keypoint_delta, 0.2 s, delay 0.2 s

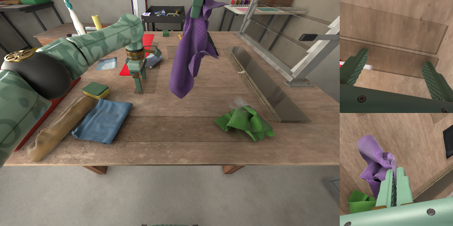R 60 49 351, 0 87 49, 17 -49 86, 4. L -133 329 467, -1 100 1, -7 1 -100, 86. Base. Head 0 50. Camera 348, 0 77 64, 100 0 0

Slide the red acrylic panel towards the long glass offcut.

R500500501499503497500499504 L500507500498499495506500503 B500500500
